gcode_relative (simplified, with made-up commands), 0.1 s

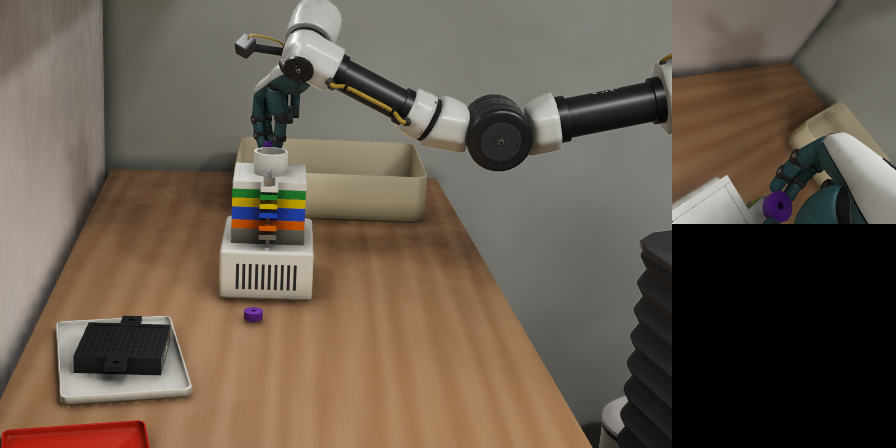R 642 -452 209, 0 0 -100, 25 -97 0, 22, tips 16 28 124, 24 64 125, 6 65 125, -10 40 66, -22 39 59. Base. Camera 948 1258 623, -23 -93 -30, -97 22 5

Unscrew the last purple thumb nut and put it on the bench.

G91 G1 X-0.9 Y0.9 Z-0.2 A0.2 B0.1 C11.0 S4.4
M100 (thumb) 0.4 5.8 -2.4
M100 (index) -0.2 -2.3 -1.2
M100 (middle) 0.0 -2.4 -1.5
